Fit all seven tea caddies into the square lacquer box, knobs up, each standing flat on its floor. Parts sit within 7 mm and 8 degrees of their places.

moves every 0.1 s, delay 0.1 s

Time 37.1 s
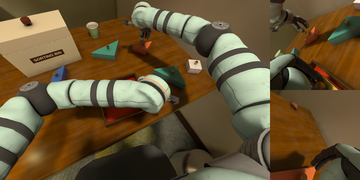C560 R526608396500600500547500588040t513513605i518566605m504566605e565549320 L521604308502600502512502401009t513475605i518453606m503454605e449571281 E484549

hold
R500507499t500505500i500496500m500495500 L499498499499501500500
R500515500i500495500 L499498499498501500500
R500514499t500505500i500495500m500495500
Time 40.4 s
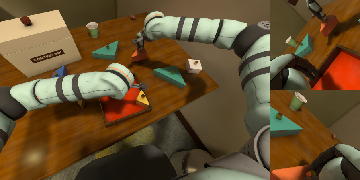C560 R519605374501600500469500595010t513528605i517550605m503549606e590545316 L494605316502600500526500403041t512488605i518434605m503435605e427572277 E484549

R494491480499481500500 L450498512500493500500
R494492480499481500500 L450499511500492500500
R494493481500481500500 L450499511500492501500
R494494481500481500500 L450499512500493501500
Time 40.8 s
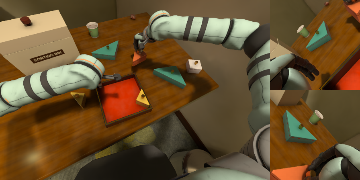C560 R517602365501600500443501582010t513528605i517550605m503549606e595544314 L472605322502600500536500407041t512488605i518434605m503435605e412571270 E484549

R494495480499481500500 L451498512500493501500
R494497480499481500500e502498499 L451498512500492501500
R494498480500481500500e502499499 L451499512500492500500
R494498481500481500500 L451501511500493500500
